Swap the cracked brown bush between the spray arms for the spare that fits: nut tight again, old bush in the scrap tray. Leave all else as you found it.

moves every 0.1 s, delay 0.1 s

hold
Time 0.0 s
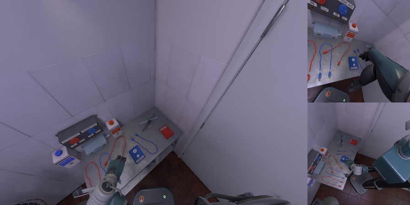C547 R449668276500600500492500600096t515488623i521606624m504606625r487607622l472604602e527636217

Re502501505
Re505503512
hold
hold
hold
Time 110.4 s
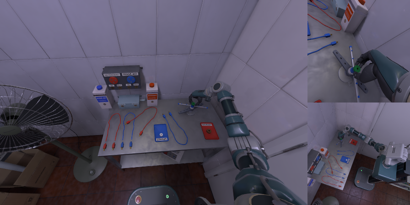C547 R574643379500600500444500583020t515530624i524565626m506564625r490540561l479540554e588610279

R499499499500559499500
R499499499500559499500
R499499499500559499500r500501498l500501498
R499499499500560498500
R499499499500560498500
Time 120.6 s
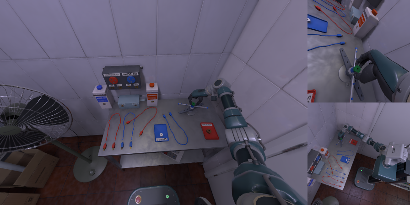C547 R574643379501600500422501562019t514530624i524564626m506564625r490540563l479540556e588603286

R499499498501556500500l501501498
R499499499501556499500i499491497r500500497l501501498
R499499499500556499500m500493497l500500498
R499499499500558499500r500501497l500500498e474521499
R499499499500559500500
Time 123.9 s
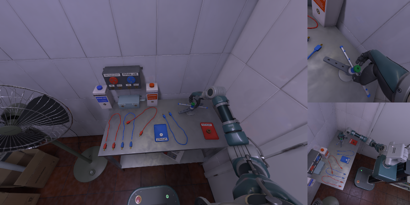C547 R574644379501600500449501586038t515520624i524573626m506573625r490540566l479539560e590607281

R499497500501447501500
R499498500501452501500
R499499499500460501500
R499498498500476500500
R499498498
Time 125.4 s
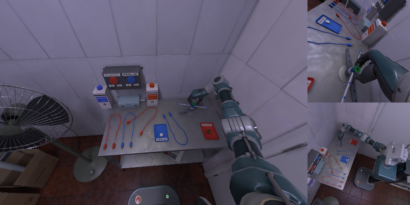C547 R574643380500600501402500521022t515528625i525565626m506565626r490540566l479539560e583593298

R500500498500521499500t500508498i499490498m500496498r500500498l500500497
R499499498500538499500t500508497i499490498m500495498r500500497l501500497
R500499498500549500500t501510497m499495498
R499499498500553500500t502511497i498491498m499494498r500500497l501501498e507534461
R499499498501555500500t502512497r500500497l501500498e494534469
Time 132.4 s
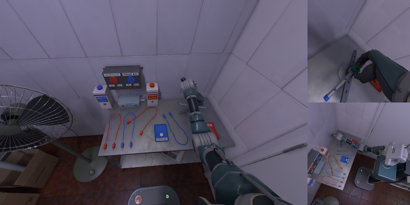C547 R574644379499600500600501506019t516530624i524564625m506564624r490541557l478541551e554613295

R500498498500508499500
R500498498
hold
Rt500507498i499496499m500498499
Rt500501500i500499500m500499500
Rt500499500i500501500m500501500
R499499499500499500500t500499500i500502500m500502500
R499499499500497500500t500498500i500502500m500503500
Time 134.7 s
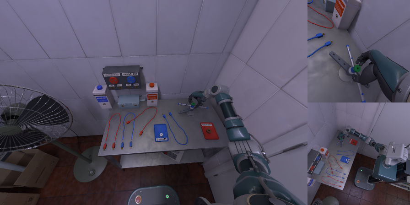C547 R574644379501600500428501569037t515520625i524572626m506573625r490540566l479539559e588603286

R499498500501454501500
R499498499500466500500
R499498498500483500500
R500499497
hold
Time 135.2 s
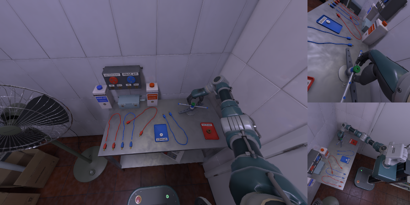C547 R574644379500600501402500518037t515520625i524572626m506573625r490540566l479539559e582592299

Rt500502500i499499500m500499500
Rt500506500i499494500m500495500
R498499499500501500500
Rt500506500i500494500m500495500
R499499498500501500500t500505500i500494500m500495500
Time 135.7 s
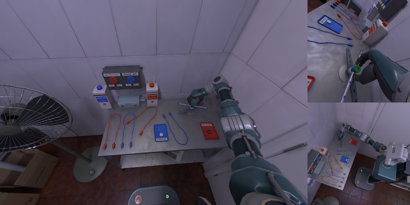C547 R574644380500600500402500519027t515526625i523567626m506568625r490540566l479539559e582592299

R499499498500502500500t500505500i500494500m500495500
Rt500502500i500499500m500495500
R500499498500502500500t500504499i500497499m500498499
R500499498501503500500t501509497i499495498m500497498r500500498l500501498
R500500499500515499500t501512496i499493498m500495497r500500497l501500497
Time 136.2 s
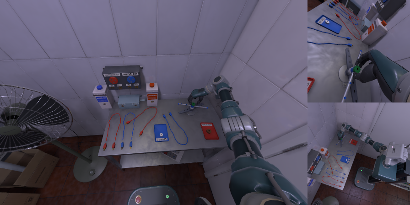C547 R574643379500600500402500522022t515528625i524565626m506565626r490540566l479539559e583593298

R500499499500532499500t501509497i499495498m500496498l501500497
R500499498500545499500r500500497l501500497
R499499498501551500500t500509497i499493498m500496498r500500497
R498499499501554500500t500510497i499492498m500494498l500500498e500532465
R499499499501556500500t501511497m500493498r500500497l500500498e487533474
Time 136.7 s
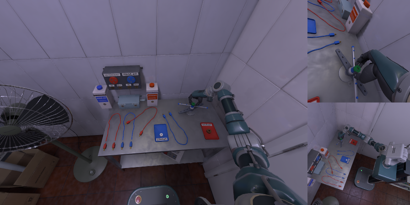C547 R574644379501600500436500577020t516530624i524565625m506565625r490540561l479539555e589608280

R499499499500557500500l500500498
R499499499500558499500r500501497l500501498
R499499499500558499500
R499499499500559499500
R499499499500559499500r499501499l500501499
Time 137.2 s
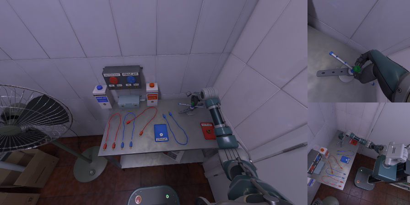C547 R574644379500600500532500595020t516530624i524564625m507565625r490541558l479540552e575619277

R499499499499559499500
R499498499499559499500
R499498499499559499500m499495498r500501499l500501499
R499498499499555499500e467472540
R499498498500536499500t499510497m500496498r500501499
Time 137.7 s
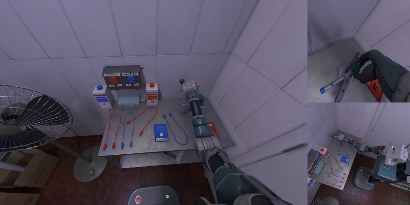C547 R574644379499600499598501521020t517530624i524564625m506564625r490542556l478541551e554614294

Rt499508498i499494498m500497498r500501499
Rm500497499
Rt499509498
Rt499508498i499495499
Rt500503500i499498500m500499500
Rt500499500i500501500m500501500
Rt500499500i500501500
R500499499500498500500t500498499i500502499m500502499
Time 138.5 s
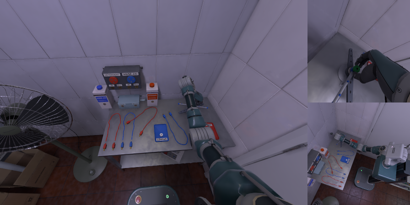C547 R574643379500600500600500499023t517528624i525566626m506565625r490543556l478542551e553611297

R500500499500495500500t500498500i500502500m500503500
R500500499500490500500t499494500i500506500m500506500r500499502l500499501
R500500499500473500500t499494500i500506500m500506500
R499499500500455500500i499504500m500505500r500500505l501498505
R500499499500444500500t499498500i499502500r500499504l501499504e541517464
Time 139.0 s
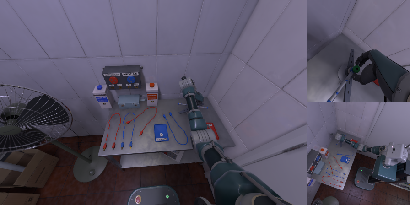C547 R574643379500600499597500525035t516522624i525572625m506571625r490542557l478541552e559617290

R500499499500441500500r500499507l501498504
R499499499500441501500l501498503
R499499499500441501500r500499504
R499498500501441501500r500500502l500500502
R500498499501441501500
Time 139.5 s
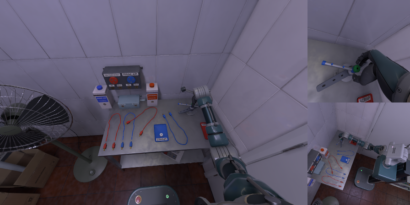C547 R574644379502600499528501596037t515521624i524573625m506573625r490540565l479538558e580617276

R500498499501442502500r500500501
R500498500501443502500l500501501
R500498500501443502500
R500498500500444501500
R500498500500448501500
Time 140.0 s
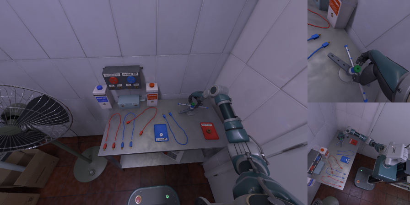C547 R574644379501600500433501574037t515521624i524573625m506573625r490540566l479539559e588605285

R499498500501452501500
R499498499501460501500
R499498499500476501500
R499498498
hold
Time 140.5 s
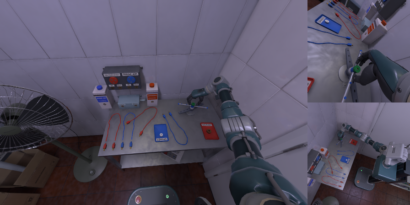C547 R574644380499600500402499518037t515521624i524573625m506573625r490540566l479539559e581591300

hold
Rt500504500i500496500m500497500
R498499499501501499500t500505500i500495500m500496500
Ri500495500m500496500
R499499498500502500500t500504500i500495500m500496500
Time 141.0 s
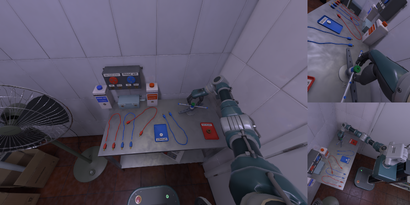C547 R574644380500600501402500519030t515524624i524569625m506570625r490540566l479539559e582592299

Rt500503500i500495500m500496500
R499499499500502500500t500503500i500495500m500496500
R499499499500502500500t499504500i500494500m500496500
R499499499500506500500t499501500i500500499m500496500
R500499499500521499500t500501500i500498499m500499500
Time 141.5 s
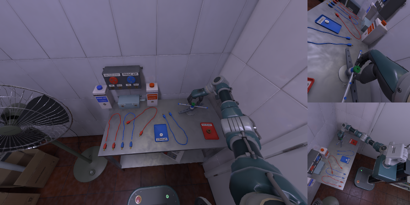C547 R574644380500600500403500522022t515528625i524564626m506565625r490540566l479539559e583593298

R500499498500538499500t501507498i499496499m500498499r500500499l500500499
R500499497501548500500t501512497i499493499m500497499r500500497l501500497
R499499498501553500500t501512497i499492498m500495498e510532460
R498499499500555500500t502512497i498490497m500493497r500500497e494533469
R499500499500556500500r500500497l501500498
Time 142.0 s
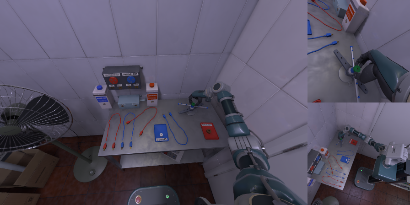C547 R574644379500600500443500582019t514530624i524564626m506565625r490540564l479539557e588610279

R499500499500557499500l500500498e478526487
R499499499500558499500r500500497l500500498
R499499499500559499500r500500497l500500498
R500499499500559499500
R499499499499560499500m500494498r500501497l500501498
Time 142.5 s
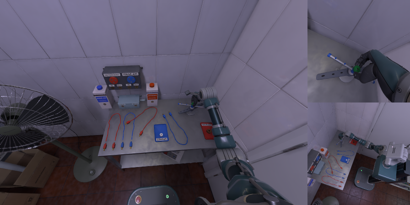C547 R574644379500600500539500592019t515530624i524563626m506564625r491540559l479539554e573620278

R499499498499560499500
R499499498499559498500
R499499498499559498500t502512497r499501499l500501499e464475540
R499499498499548499500
R499499497499527499500
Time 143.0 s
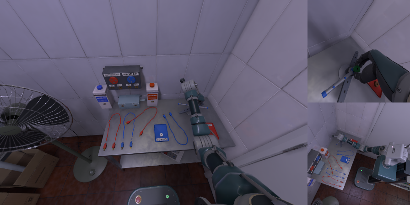C547 R574644379500600500599500513019t512530624i524563626m507565625r490541557l478541552e554613295

Rt508512497i498493498r500501499l500501499
R499499497
Rt509513496i498492497m499496498r500502499
Rt504507498i499495498m500498499r500501500
Rt500501500i500499500m501500500r500499500
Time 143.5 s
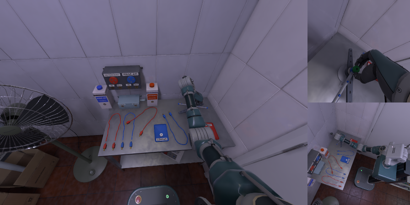C547 R574644379500600499600500499019t513529624i524564625m506563624r490543556l478542551e552611297

R500498499500499500500t499499500i500501500m500501500l500499501
Rt499498500m500502500
R499499499500498500500t500498500i500502500m500503500
R499499499500495500500t500498500i500502500m500503500
R500500499500484500500t501493500i499508500m500508501r500500503l501500501
R500500499500466500500t502494500r500499503l501499503
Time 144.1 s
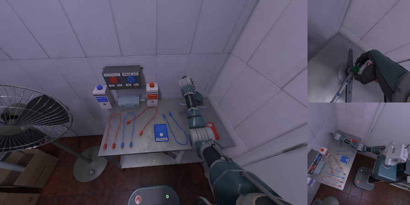C547 R574643379500600499600500505025t512526624i525567626m507566625r490541556l478541551e554613295

R500500499500450501500t503495500r500499507e535520467
R500499499501443501500l501499505
R500499499501441501500r500499504
R499499499500441500500r500500502l500499504
R499499499500441500500r500500502l500500502
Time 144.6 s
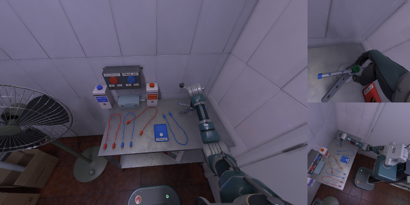C547 R574644379501600499558500582038t515520624i524573626m507572625r490540564l479539557e573620279

R499499500501441501500r500500502l500500502
R500498500501442502500
R500498500500443502500
R500498500500444502500
R500498500501444502500
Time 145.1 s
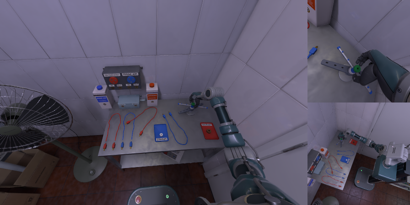C547 R574644379502600499460501592038t515520624i524573626m507572625r490540566l479539559e588609279

R500498500501445502500
R499498500500449501500
R498498500500454501500
R499498499501467501500
R499498498501483500500
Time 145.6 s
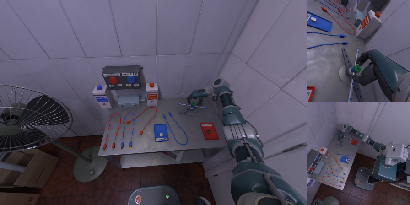C547 R574644380500600500404500527038t515520624i524573626m507572625r490540566l479539559e582593298

hold
hold
Ri500498500m500499500
R499499498500501500500t500505500i500494500m500495500
R499499498500502500500
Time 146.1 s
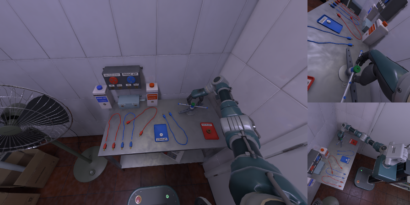C547 R574644380500600501402500519035t515521624i524571626m507571625r490540566l479539559e581592299

Ri500494500m500495500
R499499499500501500500t500504500i500494500m500495500
R499498499500501500500t500504500i500494500m500495500
R499498499500502500500m500494500
R500499498500503500500t500504500i500499499m500500499
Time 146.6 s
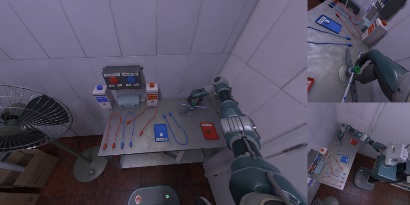C547 R574644380500600500402500522022t515527624i524564626m507564626r490540566l479539559e582593298

R500499498500506500500t500502500i500496499m500498499
R500499499500521499500t501506498i499494498m499495498r500501499l500500499
R499499499500537499500t502510497i499491498m499492497r500500497l500500497
R500499498501549499500t502512497l501500497
R500499498501554500500t504512497i498492498r500500497e510532460
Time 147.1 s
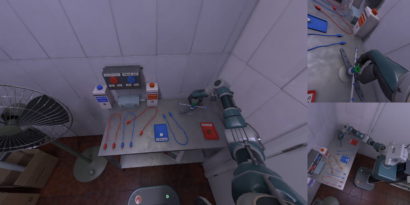C547 R574644379501600500422501563019t513529624i525562626m506564625r490540563l479539557e588603286

R500499499501556500500m500492497r500500497l501501498e499530468
R500499500500557500500t506510498l500500498
R502499500501544499500t507510497i498495498r500500497l500500498
R504498500501523499500i499498499m499489496r500500497l500500498
hold
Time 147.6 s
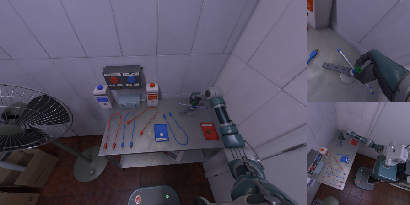C547 R573644379500600501488499599016t515531623i524558624m507566626r490540559l479540554e586614275

R505499500500502499500t503509498m499488496r500501498l500501498
hold
Rt500509498i499497499m499490496
R502499499t500504499i499498500m499495499
R500499498t500500499i500501500m500501500r500499501l500499501
R499499498499499499500t500499500
Rt500499500i500502500m500502500
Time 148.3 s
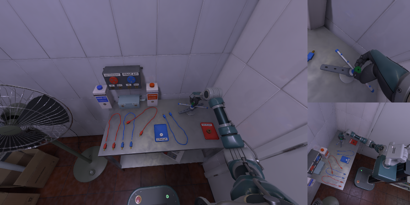C547 R573644379500600501489499599020t516529623i524561625m507567627r491540558l478540553e586614275

R500499499500497499500t500498500i500502500m500501499
R500500499500495499500t500496500i500503500m500502499
R502500499500490500500t500492500i500511499m500506499r500500502l500500502
R504500500500485500500t499494501i500513500m500505500l500500504
R503499500500486500500t499496501i499509500m499503500r499501504l501499503
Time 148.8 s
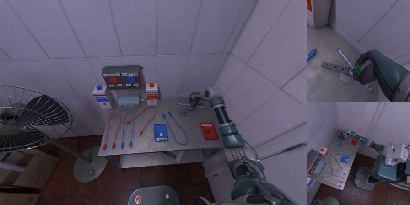C547 R574644379500600501479500598032t516524624i524568625m507572625r491540560l478540554e587613276

Ri499502501r500500504l501499503
R499499499500498500500r500501503l501499502
Rr500500502l500500502
R500499499t500502500i500498500m500499500r500500503l500500502
Rt500507500i500493500m500493500
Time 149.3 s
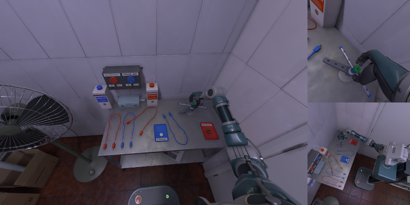C547 R574644380500600501469500595037t515521625i523573626m506573626r490540565l479539559e588612277

R499499499500501500500t500511500i500488500m500488500
Rt500507499i500495499m500496499r499500500
R499499499500501500500t502523492i499488496m500489495r500500498l500501498
R499499499500501500500t504535484i498482493m499484492r500500497l501500497
R499499500500501500500t505540480i497478492m499481491r500500497l501500497
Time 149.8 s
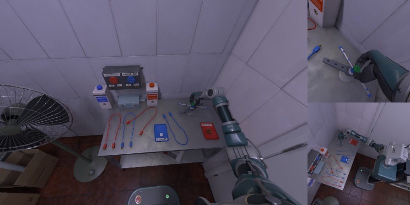C547 R574644379500600500470500596018t515531624i524564625m506564624r490540565l479539558e588612276

R499498500500502500500t506542477i496477491m499479490r500500497l501501497
R499498500500503500500t506543476r500500497l501500497
R499498500501509500500t506541478m500481491r500500497l500500498
R500498500501517499500t506538481i498480492m500482492r500500497l500500498
R500499500500525499500t507534484i498482494m499484493r500500497l500500498
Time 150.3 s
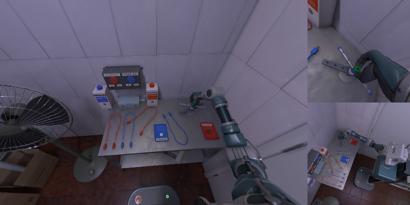C547 R574644380500600500483500598017t512532624i524563625m507564625r490540560l479539554e587613276

R500499500500531499500t507531487i498485495m498486494l500501498
R500499500500526500500t509527489i497488496m499487495r500501498l500501498
R500498500500514500500t511524491i497490496m500488495
Rt513521493i497490497m500490496l500501499
Rt514520493i497491497r499501499l500501499
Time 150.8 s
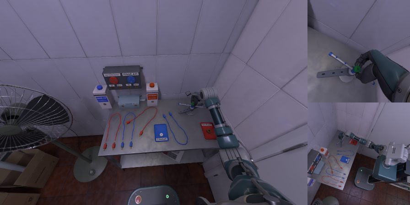C547 R574644380500600500515500599017t509531623i524563625m506564625r491541557l479541552e582616276

Rt513519494i498492498m499491497
R500499499t505510498i499496499m500496499
R500499499500500499500t495501500i501500500m501500500r501499501l500499501
R499499498t495500500i500501500m500501500
Rt497499499i500502500m500501500
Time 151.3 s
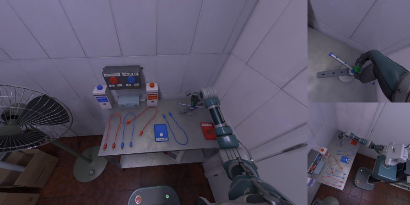C547 R574644380501600500515500599021t511529624i525564625m507566625r491540557l478540552e582616276

Rt498499499i500502500m500501500
R500499499500501500500t499497499i500503499m500502499
R500493499t502491500i499510500m500509499r499500503l501499502
R499483499t504486501i499514500m500514500l501499505
R499471493501497500500t504486501i499514501m500514501r500499504
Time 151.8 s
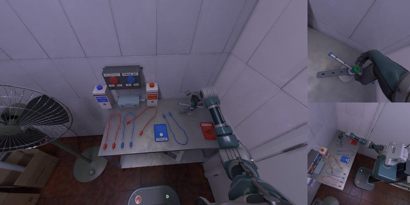C547 R574641379501600500516500599039t511521624i524574625m507575625r490540560l479539554e582616276

R500463484500494500500t503491500i500508500m500507500r500501504
R501462473500490500500i500503500l500500502
R502465464500486500500t501498500r499501503l500500502
R502473464500486500500t501499500
R501480472499489500500r500500502l500500502
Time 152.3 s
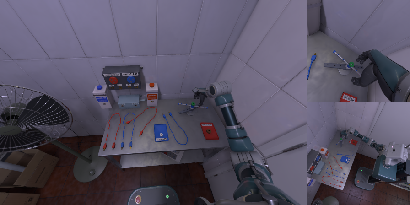C547 R575624366501600501498499600055t514512624i524582625m507582625r490540565l479539558e592613270

R500489483499494501500
R500494493
hold
hold
R499500499
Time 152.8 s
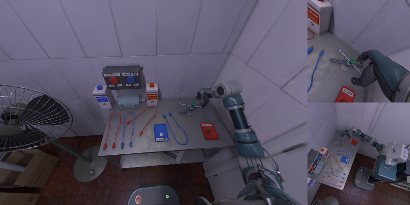C547 R575621362500600500493500600055t515512624i524582625m507582625r490541566l479539560e595612267

hold
hold
R499500500
hold
hold
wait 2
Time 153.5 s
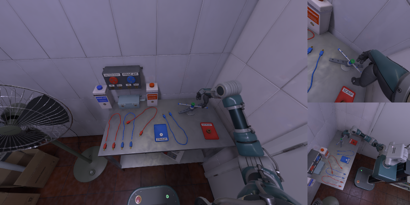C547 R575621362500600500493500600055t515512624i524582625m507582625r490541566l479539560e595612268

hold
hold
hold
hold
hold
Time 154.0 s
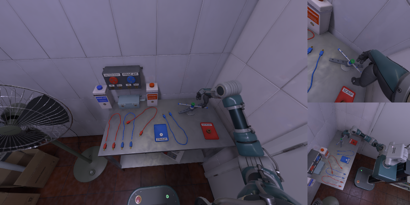C547 R575621362500600500493500600055t515512624i524582625m507582625r490541566l479539560e595612268

done
